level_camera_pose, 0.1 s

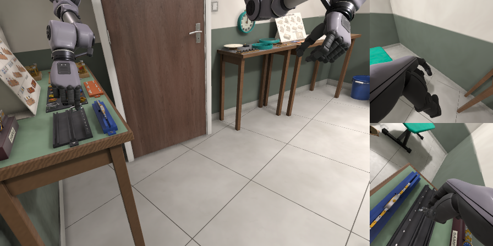R -376 258 655, -23 97 7, 44 16 -88, 0, tips 15 37 124, 21 52 126, 5 43 72, -11 40 64, -27 37 58. L 303 141 586, -63 77 8, 3 -7 100, 32, tips 15 -14 109, 24 -79 111, 5 -43 74, -11 -40 66, -27 -38 59. Base. Camera 1197, -3 47 88, 100 6 0
R406565414477597507544516412000t500500500i500500500m500500500r500500500l500500500 L576535396437577508503493600032t500500500i500500500m500500500r500500500l500500500 B500500500

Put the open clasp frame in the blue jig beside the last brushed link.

R412565411480598500566513426000t500501499i499498499r500500501l500500501
